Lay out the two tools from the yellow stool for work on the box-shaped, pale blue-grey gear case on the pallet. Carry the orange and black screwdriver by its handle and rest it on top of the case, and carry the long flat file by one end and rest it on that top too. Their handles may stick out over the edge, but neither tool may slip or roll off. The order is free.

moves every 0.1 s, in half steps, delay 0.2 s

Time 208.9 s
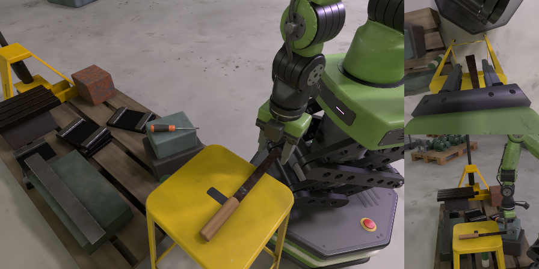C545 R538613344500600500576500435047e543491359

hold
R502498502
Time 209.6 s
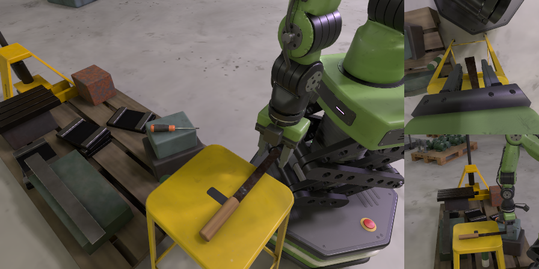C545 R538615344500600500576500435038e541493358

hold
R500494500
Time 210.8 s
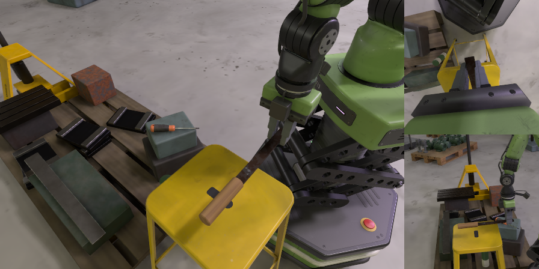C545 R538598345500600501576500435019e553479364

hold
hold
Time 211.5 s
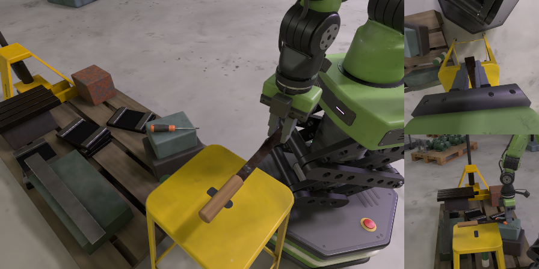C545 R538597345500600500576500435019e554478365

R471490575496508502500
R465498592498510502500
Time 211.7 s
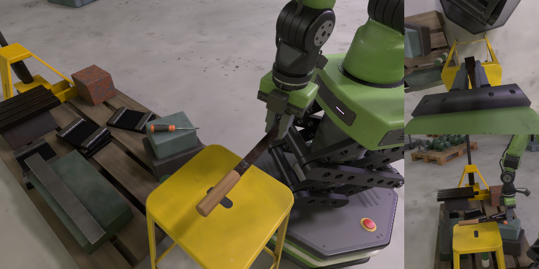C545 R537596348500600500575500434019e554478366

R464508600498514502500
R462518602500516502500
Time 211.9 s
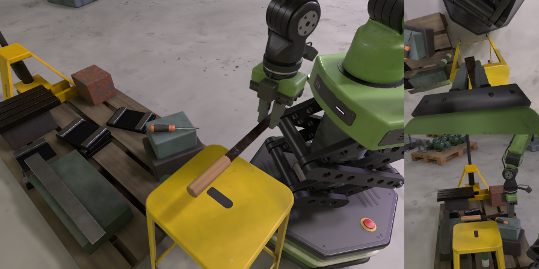C545 R533596357500600500573500432019e553477371

R462526600498518502500
R462534598498520502500
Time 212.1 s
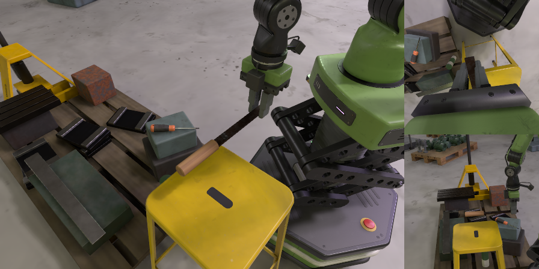C545 R529597368500600500570500428019e551477377

R463540596498522502500
R465544592500522504500
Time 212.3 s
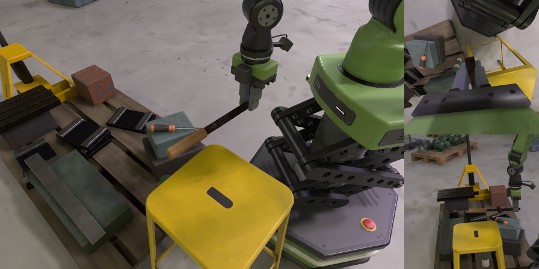C545 R525601378500600500565500424019e548480382

R465550590500522504500
R467554588498522502500
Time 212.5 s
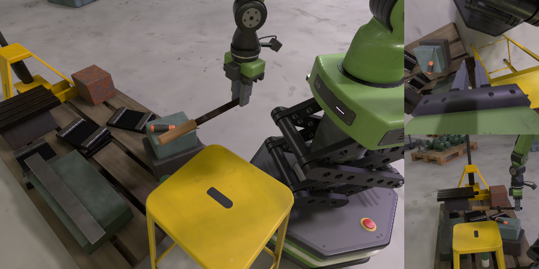C545 R522606388501600500559499419019e543484388

R466558586498524502500
R468560584498524504500
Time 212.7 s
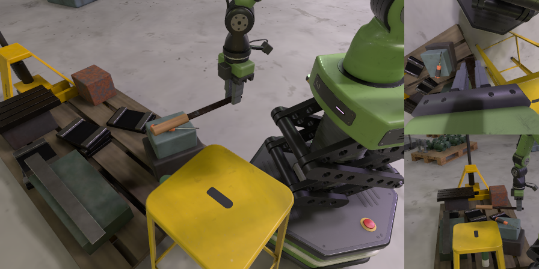C545 R518612397500600500552500414019e539489394

R468562582498524504500
R468564580498524504500
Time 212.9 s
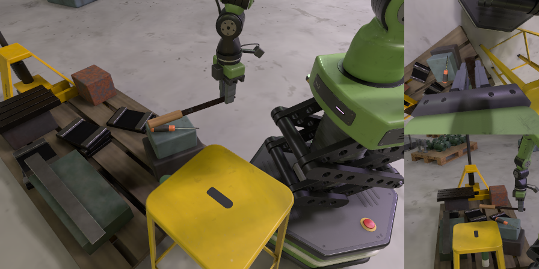C545 R514618406501600500544499410019e535496400

R468566578500526504500
R470566577500526504500
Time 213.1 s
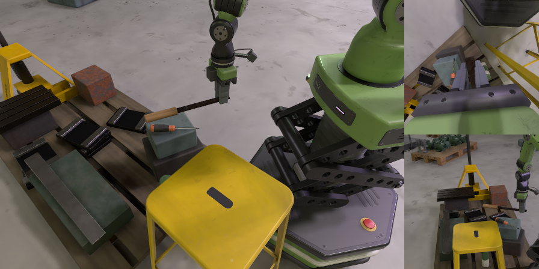C545 R511625415501600500536499407019e532503406

R470566579498524504500
R470568577498524504500
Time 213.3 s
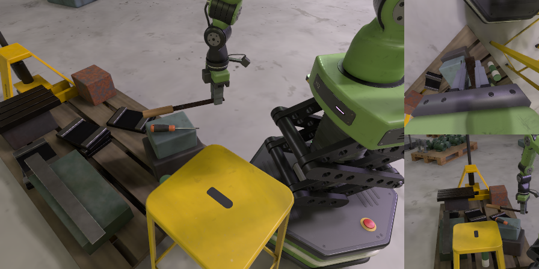C545 R508633423501600500527500404019e530511411

R469572573500524504500
R474578561500520504500
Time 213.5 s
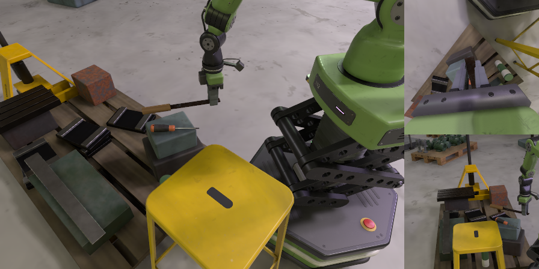C545 R505640432501600499518499402019e529520417

R479584548500514504500
R485580530501508506500
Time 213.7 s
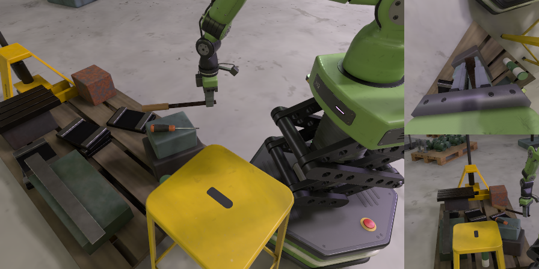C545 R502648439501600500509499400019e529531422

R491568513501504506500
R494554503
